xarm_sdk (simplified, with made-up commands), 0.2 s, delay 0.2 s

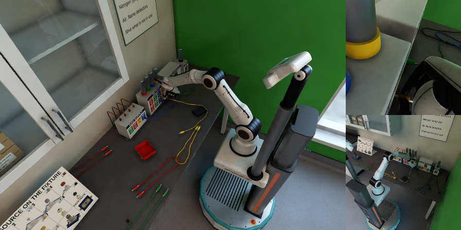R 775 -190 875, 34 18 -92, -4 -98 -21, 0, tips 20 52 154, 26 79 157, 9 64 88, -14 62 78, -32 60 71. Base. Camera -7 830 2049, 39 -55 -73, -85 -52 -7
arm.set_servo_cartesian([774.9, -190.3, 874.6, -167.2, -19.1, -6.6])
arm.set_gripper_position(0)
arm.move_thumb(20.2, 52.4, 154.0)
arm.move_index(25.9, 79.2, 156.9)
arm.move_middle(9.3, 64.2, 87.9)
arm.move_ring(-14.2, 61.5, 78.3)
arm.move_little(-31.8, 59.8, 71.3)
base.move(0.0, 0.0, 0.0)

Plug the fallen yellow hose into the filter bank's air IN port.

arm.set_servo_cartesian([780.5, -189.6, 875.5, -167.3, -19.1, -6.4])
arm.move_thumb(29.3, 85.5, 134.0)
arm.move_index(33.9, 47.2, 132.9)
arm.move_middle(9.3, 64.1, 88.3)
arm.move_ring(-14.5, 62.3, 77.8)
arm.move_little(-31.2, 59.8, 71.8)
base.move(0.3, 0.0, 0.0)
